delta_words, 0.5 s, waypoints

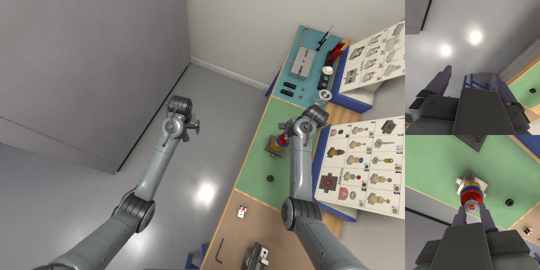R 412 762 289, 0 100 0, 24 0 -97, 34. L -75 711 299, 0 100 0, 100 0 -2, 94. Base. Camera 928, 0 93 36, 100 0 0

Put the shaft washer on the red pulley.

R down 19 close 33 L right 0 B500500500
